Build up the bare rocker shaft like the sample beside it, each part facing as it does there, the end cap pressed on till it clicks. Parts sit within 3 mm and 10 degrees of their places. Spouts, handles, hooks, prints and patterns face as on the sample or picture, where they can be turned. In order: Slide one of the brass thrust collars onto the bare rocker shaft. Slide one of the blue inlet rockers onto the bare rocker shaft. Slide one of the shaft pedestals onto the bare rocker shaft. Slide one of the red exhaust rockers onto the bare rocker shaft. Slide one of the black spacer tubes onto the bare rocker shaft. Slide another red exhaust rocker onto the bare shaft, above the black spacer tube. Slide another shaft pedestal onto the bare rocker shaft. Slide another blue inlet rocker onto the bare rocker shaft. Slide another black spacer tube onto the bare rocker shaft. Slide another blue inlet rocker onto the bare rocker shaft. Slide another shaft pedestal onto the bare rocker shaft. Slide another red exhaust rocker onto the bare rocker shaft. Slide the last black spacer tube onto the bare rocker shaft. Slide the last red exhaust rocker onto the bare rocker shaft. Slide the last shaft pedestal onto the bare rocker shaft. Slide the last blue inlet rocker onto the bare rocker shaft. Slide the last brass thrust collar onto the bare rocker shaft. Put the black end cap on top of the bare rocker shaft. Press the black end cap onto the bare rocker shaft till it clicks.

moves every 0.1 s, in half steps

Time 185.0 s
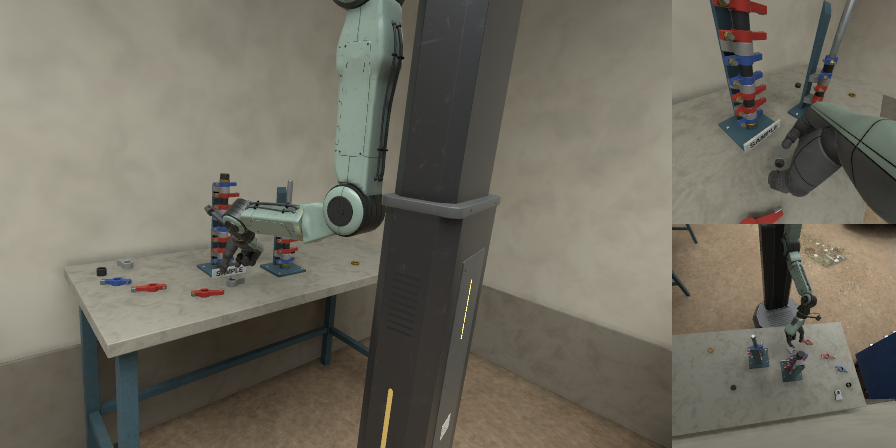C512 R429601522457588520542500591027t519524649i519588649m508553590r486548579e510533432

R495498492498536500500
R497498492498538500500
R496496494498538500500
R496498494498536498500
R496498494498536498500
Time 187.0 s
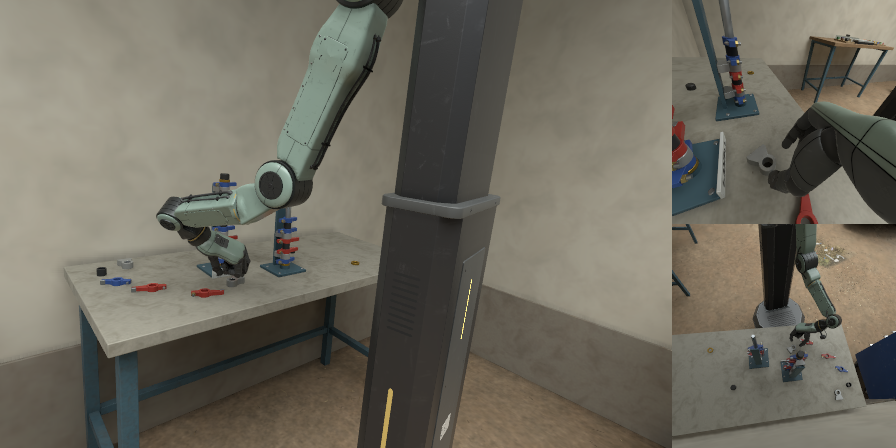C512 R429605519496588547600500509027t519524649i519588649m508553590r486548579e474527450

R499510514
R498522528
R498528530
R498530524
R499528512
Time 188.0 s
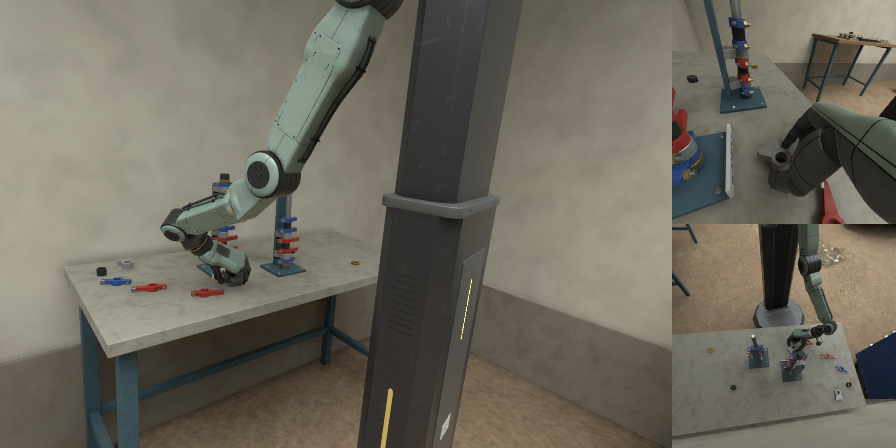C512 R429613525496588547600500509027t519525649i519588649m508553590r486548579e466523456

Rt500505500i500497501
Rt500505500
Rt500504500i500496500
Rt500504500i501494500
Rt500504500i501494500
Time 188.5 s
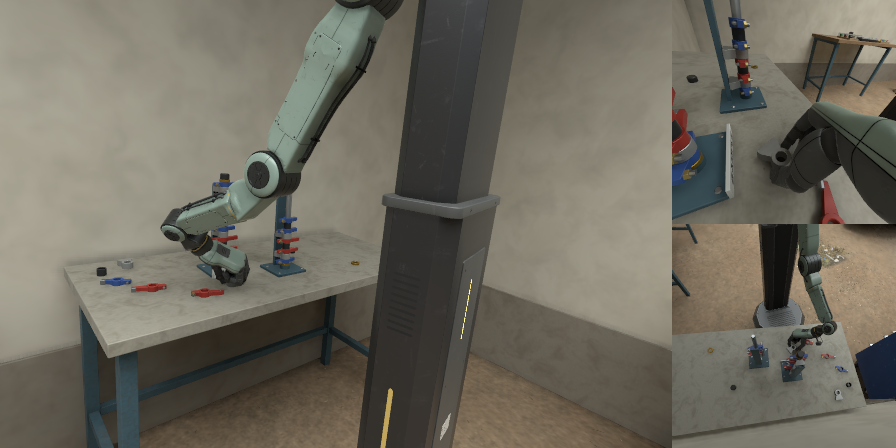C512 R429613525496588547600500509018t520531649i520583650m508553590r486548579e466523456

Rt500504500i501495500
Rt500504499i500495499
Rt501515496i502485496m500500497r500501497
Rt502524492i503475492m500499496r501500496
R500496500t503526491i505473490
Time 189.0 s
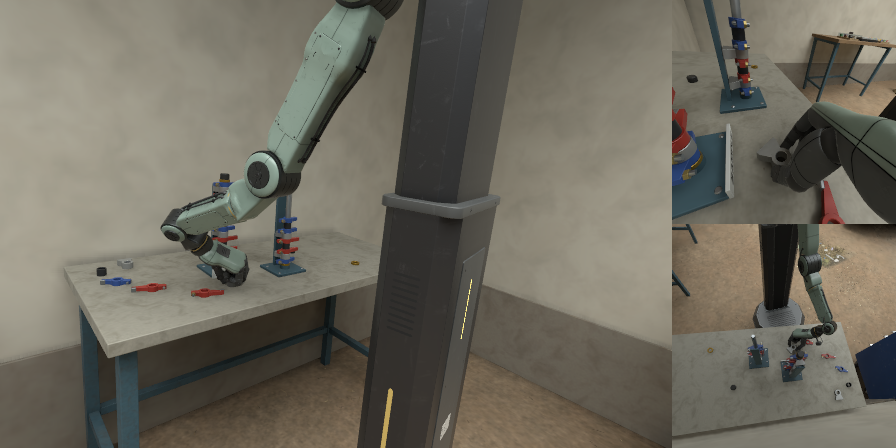C512 R429613525496588547600500509013t519534648i520580650m508552587r487549576e466523456

R500490500t503527491i505472490m500500496r500500497
R500482500m500500496r500500497
R500472500m500500496r500500497
R500470500m500500496r500501497
R500476500i504473491m500500496r500501497
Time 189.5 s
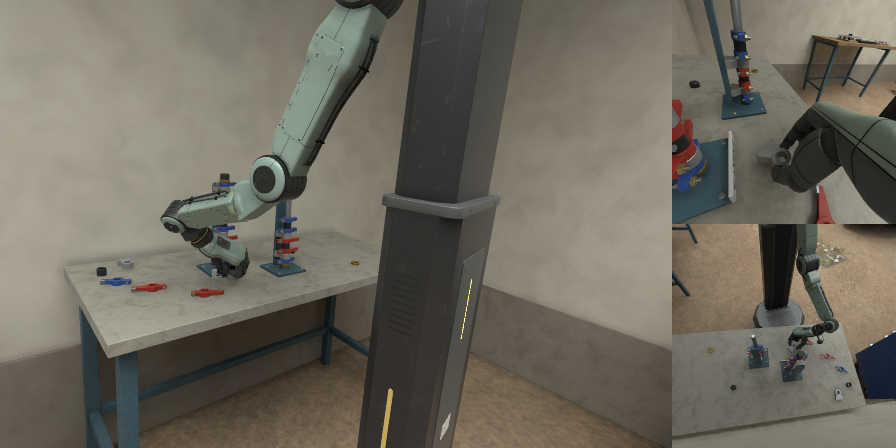C512 R429607525496588547600500509013t518534648i521580650m508552581r487549572e470524454

R500484502
Rt505527492m500501497r500501497
hold
hold
Rm500501498r500502499
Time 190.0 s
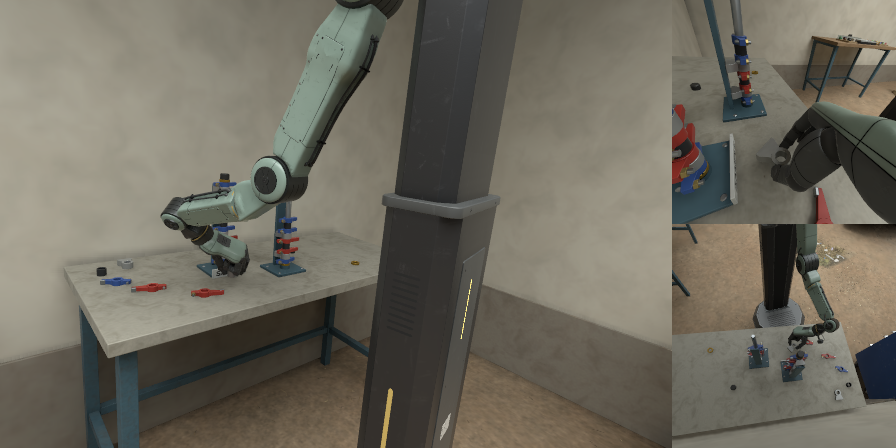C512 R429606526496588547600500509013t519534648i522580650m508553577r487550568e471525454

R500484498
R500460498
R500434502
R502412506500498500500
R511402511502492500500
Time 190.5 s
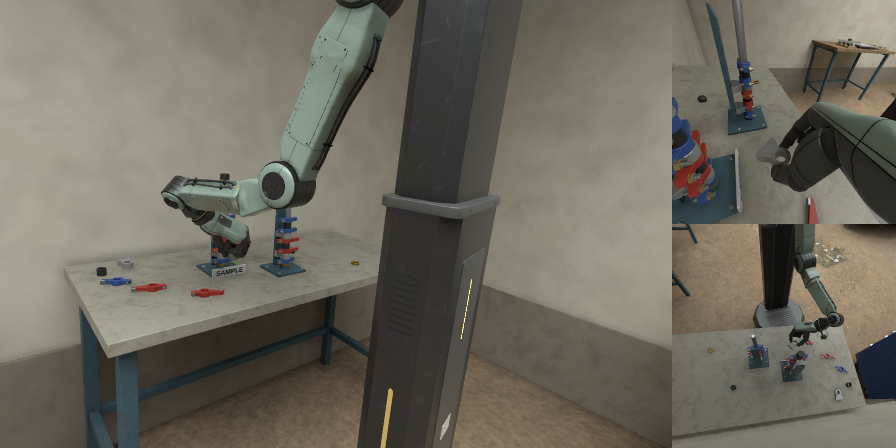C512 R429592526495588547600500510013t519534648i522580650m508554575r487552568e475527452

R520404523502486500500t506527491
R528408532502482498500
R535410540502476498500
R537412545504472500500
R540414549504470500500
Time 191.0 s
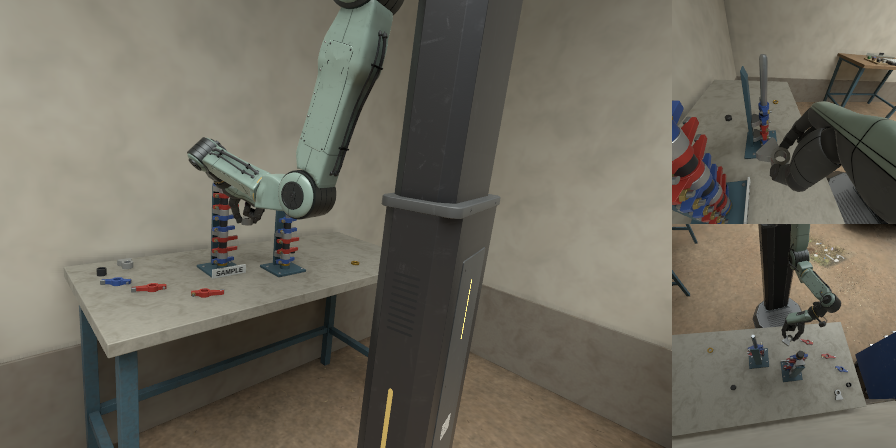C512 R438564536484588545595500532014t521534648i522580650m508554575r487552568e487531448

R544414551504470500500
R544416553504468500500
R544420555504468500500
R546422557504468500500
R548422559504466500500
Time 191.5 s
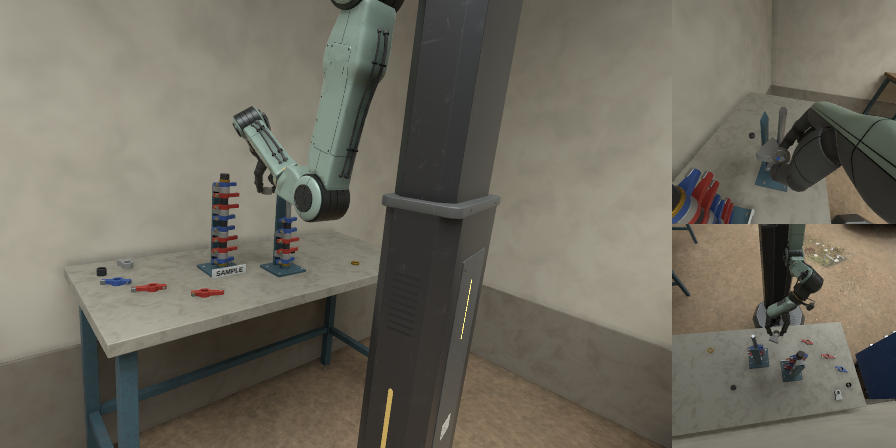C512 R450541551471587539580500560014t521534648i522580650m508554575r487552568e494532448

R548424559504466502500
R546432557504468502500
R544442555504470500500
R542458551504474500500
R537482545504480502500
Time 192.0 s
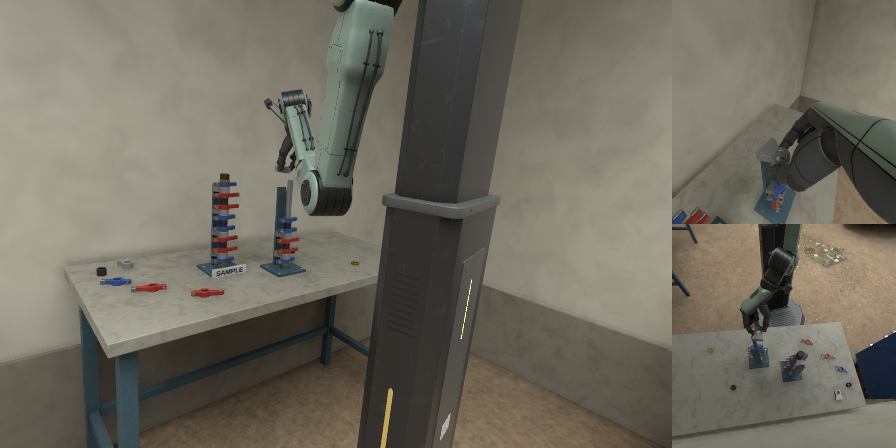C512 R461526564460586531561499579014t521534648i522580650m508554575r487552568e497530457

R526500534502486502500
R515514517502492500500
R504518506
R500514500
R500508500
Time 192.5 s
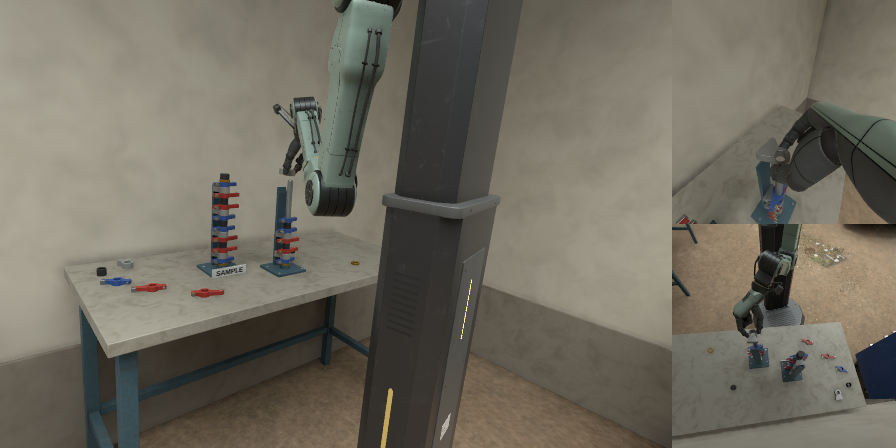C512 R464529569458586529555499584014t521534648i522580650m508554575r487552568e499531458

hold
hold
hold
hold
R500502498500496500500
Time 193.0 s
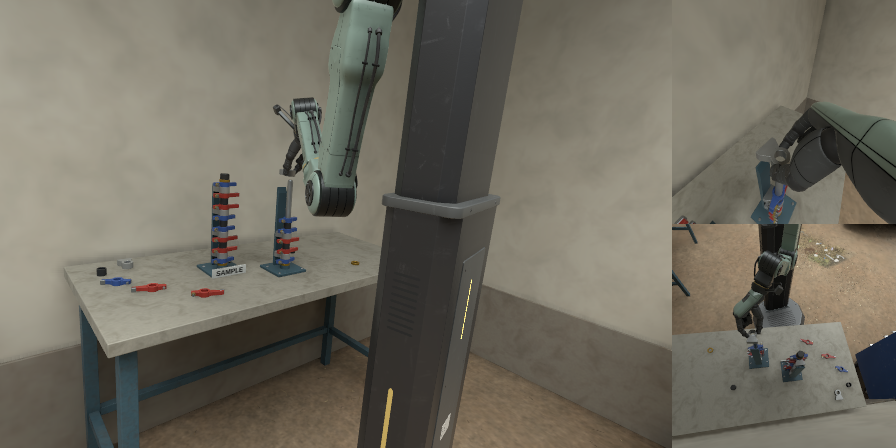C512 R464529569457586529555498584014t521534648i522580650m508554575r487552568e499531457

R500502500500494500500
R502502502500492500500
R502502502500492500500
R502504500500492500500
R502506500500492500500
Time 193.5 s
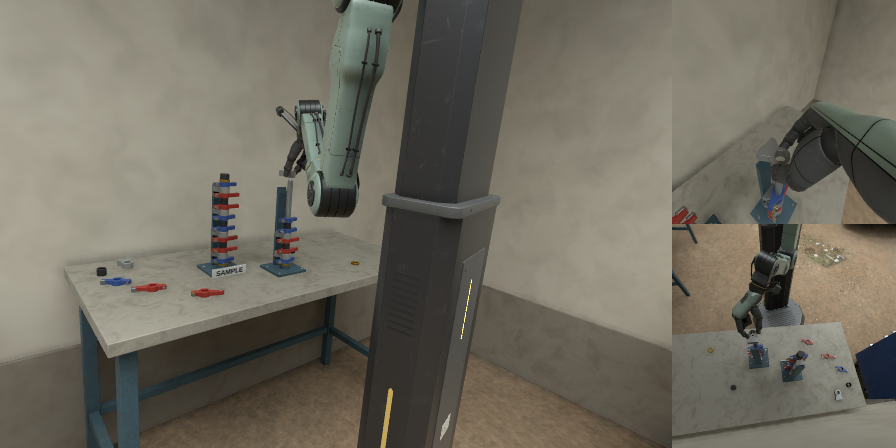C512 R465530569456586526549499587014t521534648i522580650m508554575r487552568e500531457

R502510500500494500500
R500516500
R500520500
R500522500
R500524498
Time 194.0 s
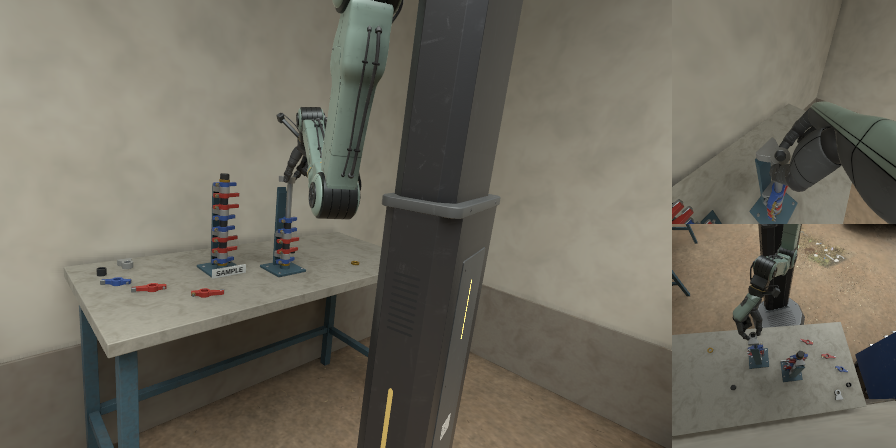C512 R465536569455586525547499589014t521534648i522580650m508554575r487552568e501531455

R500528498
R500542500
R500560500
R500576500
R500580500
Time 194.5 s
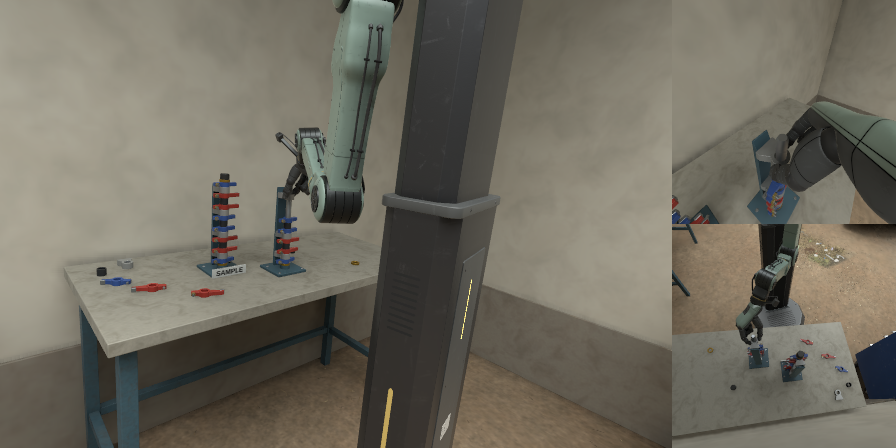C512 R465551569455586525546499589014t521534648i522580650m508554575r487552568e503532449

R500574500
R500562500
R500546498
R500530500
R500512500
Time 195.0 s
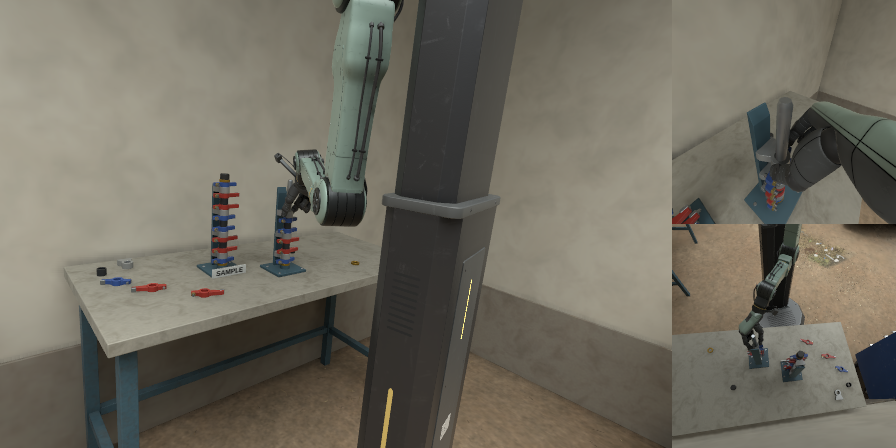C512 R465565569455586525546499589014t521534648i522580650m508554575r487552568e504533445

hold
hold
R500500500
R500500500500498500500t504520494i502479494
Rt501507498i500493498
Rt500499500i501500500
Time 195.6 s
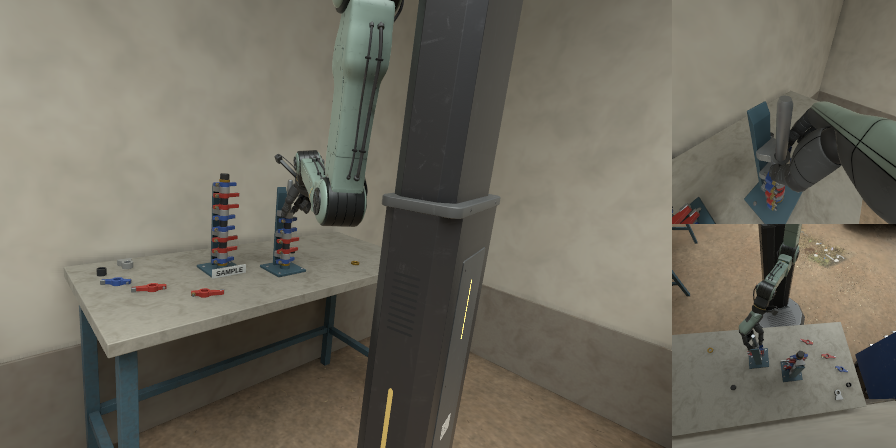C512 R465565569455586525546499589015t522533648i521581650m508554575r487552568e504533445

Ri501500500
Rt500499500i501500500
Ri500501500
Rt500498500i500502500
Rt500493500i499506500m500499504r500498503
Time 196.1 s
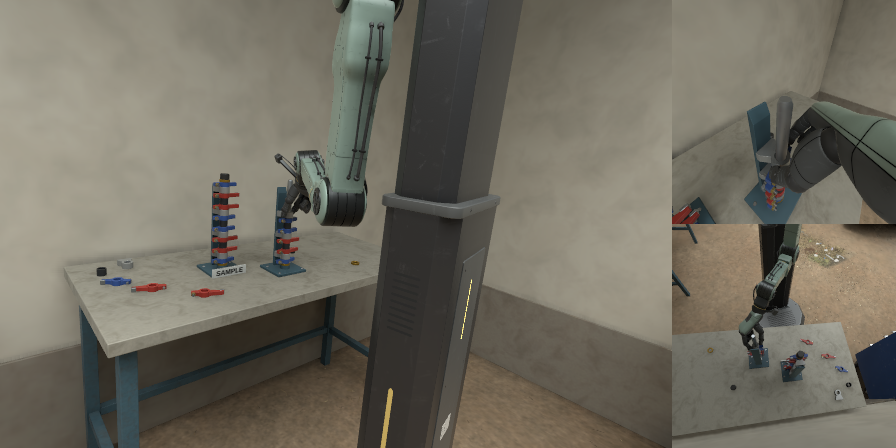C512 R465565569455586525546499589019t521531649i522584650m508554575r487552568e504533445

Rt499493500i498505499m500498508r500497507
Rt499496500i498502499m500499510r500497508
R502500498t499499500m500499508r500499507
R517494491t499500500m500500506r500499505
R531490480r500500503
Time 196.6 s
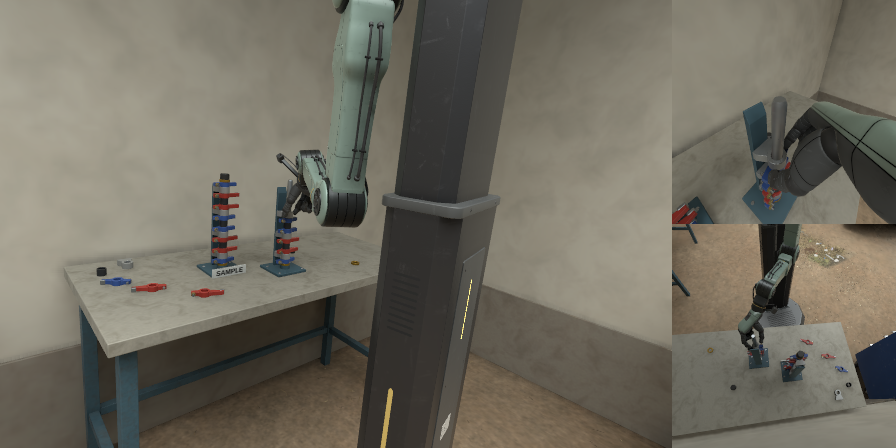C512 R466565569455586525546499589025t520525649i520587650m508552587r487549578e504533444

R526488468r500500502
R509488457
R480488447498498500500
R450492441498494498500m499500501
R428496441
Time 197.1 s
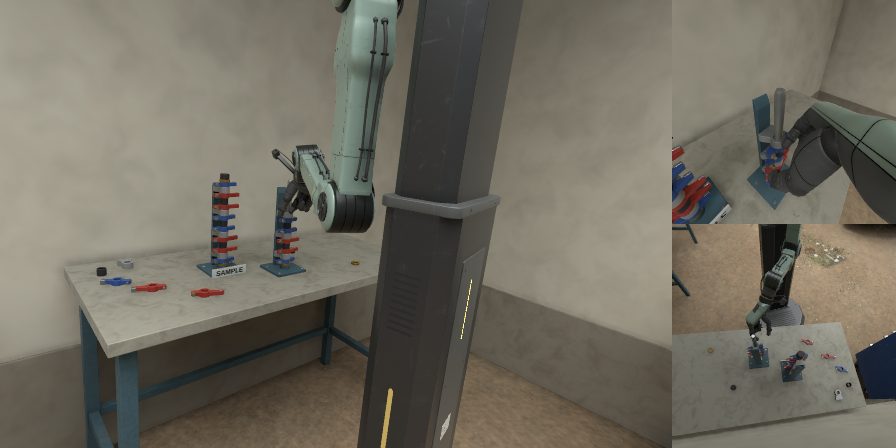C512 R464561556455586523544499590025t520525649i520587650m508552589r487549580e507533434

R418498442498496500500
R414500444498494500500
R414508444498494500500
R420520440498494500500
R427532433498494498500
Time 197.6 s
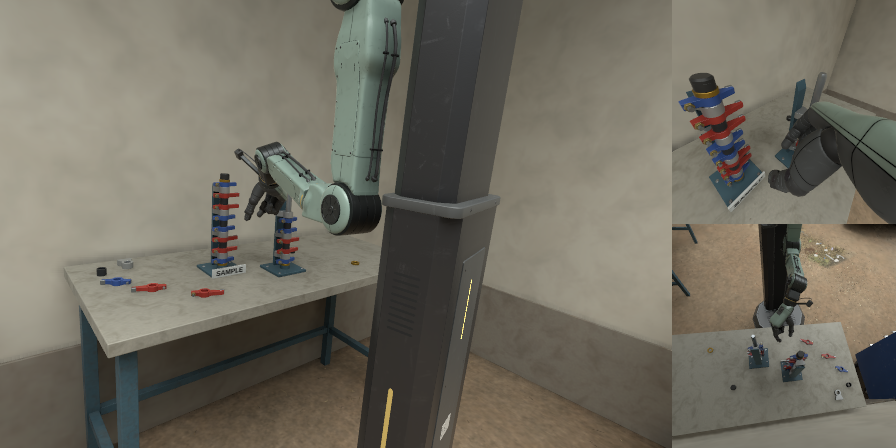C512 R439564538455587521540499592025t520525649i520587650m508552589r487549580e509533431

R439542430498492500500
R449552427498492500500
R459560427498494500500
R467566428498494500500
R475570430498494500500
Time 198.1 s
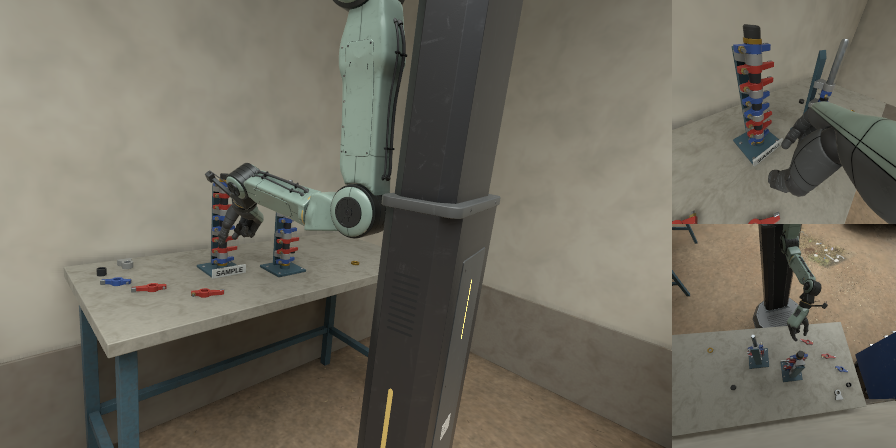C512 R427580518455588518535499594025t520525649i520587650m508552589r487549580e515533428

R479572429498494498500
R481572433
R484570441498496500500
R489564453498496500500
R492554469498496500500
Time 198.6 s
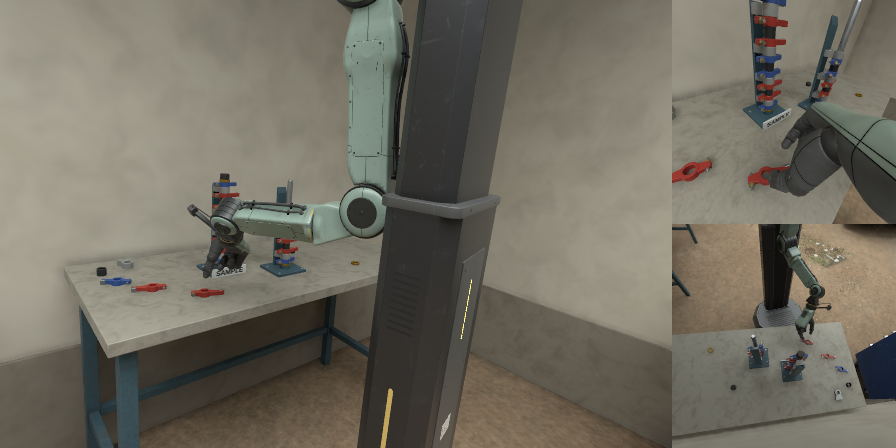C512 R422597503455588516532499595025t520525649i520587650m508552590r487549580e519533429

R495540486
R498530498
R498518504
R498510504
hold
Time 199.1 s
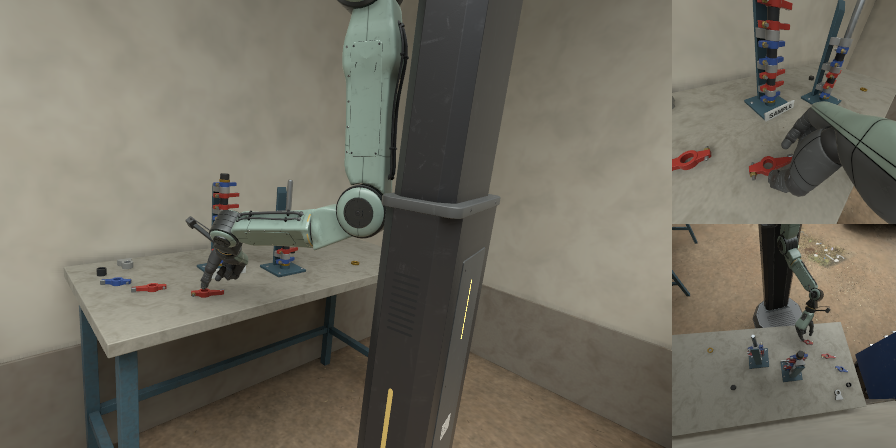C512 R421605501455588515531500595025t520525649i520587650m508552590r487549580e517533430

hold
hold
R486510505500504500500
R474522508500508500500
R472530506500508500500
R480534503500506500500
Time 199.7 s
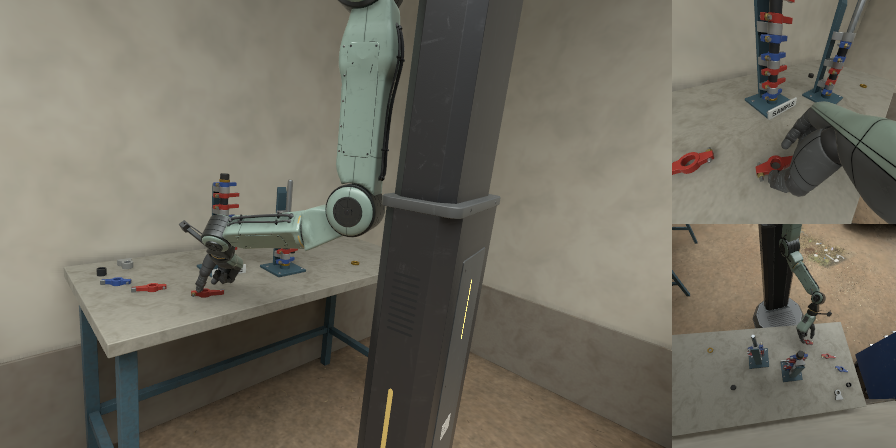C512 R418608503455588517535500594025t520525649i520587650m508552590r487549580e511533433

R490528503
R498520500
R500510500
hold
hold
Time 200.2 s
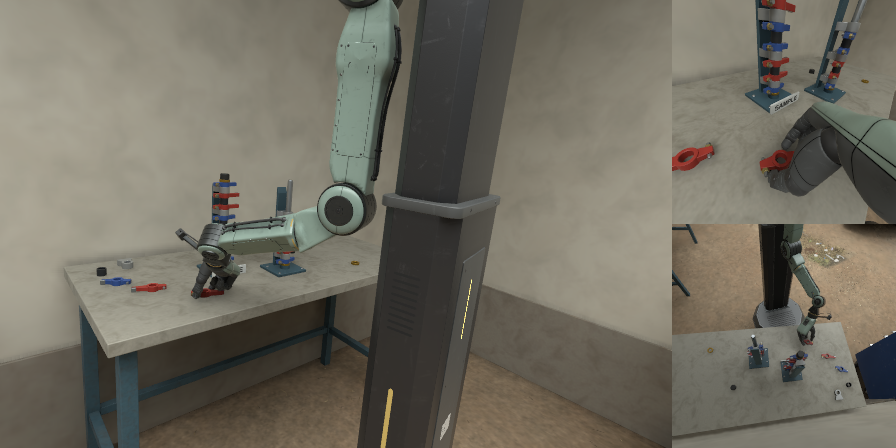C512 R416614503456588517537500593025t520526649i520587650m508552590r487549580e508533434

Rt499501500
Rt499504500i500497500
hold
Rt500505500i500497500
Rt499505500i500497500
Ri500497500
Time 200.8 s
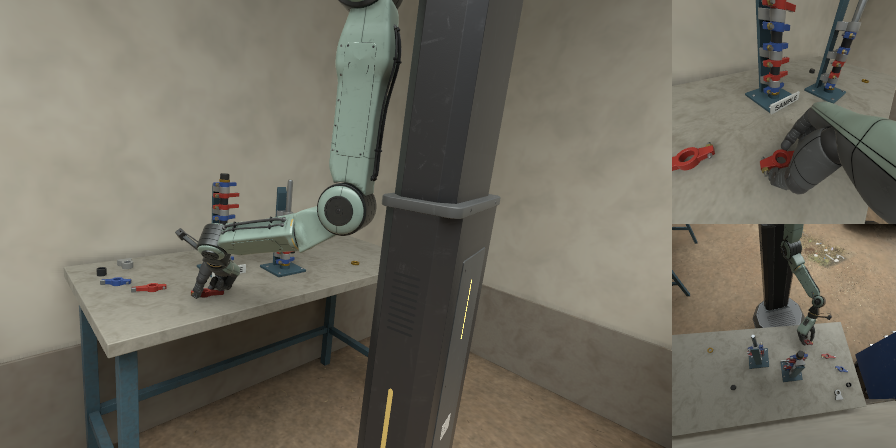C512 R416614503456588517537500593020t520529649i520584650m508552589r487549580e508533434

Rt499505500i500497501
Rt499505500i500497501
Rt499505500i500495500
Rt499505500i501493500
Rt499502499i500496499
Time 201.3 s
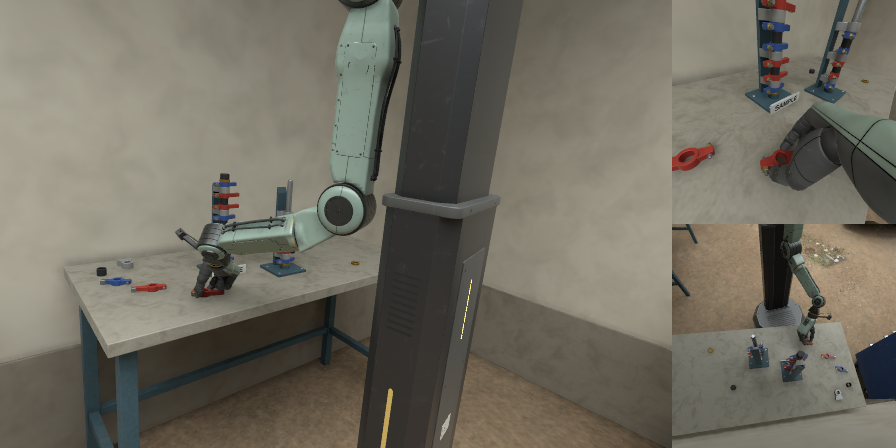C512 R416614503456588517537500593014t521533649i520581651m508552589r487549580e508533434

Rt499509497i501490497m500501498r500500499
Rt500516495i502484495m501500496r500500496
Rt501521494i503481494
R502500500m500500496r500500496
R502494500m500500496r500500497
